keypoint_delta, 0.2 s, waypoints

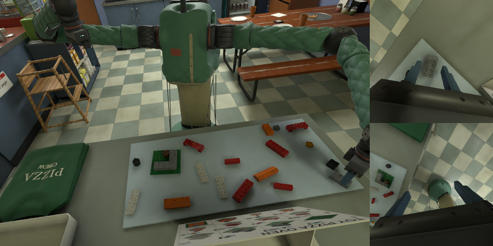R -447 329 818, 0 100 0, -73 0 68, 110. L 536 663 402, -1 100 0, -79 -1 -62, 50. Base. Camera 715, -5 66 75, 100 8 0

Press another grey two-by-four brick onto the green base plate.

R500500500 L502502499501501500501500500 B500500500
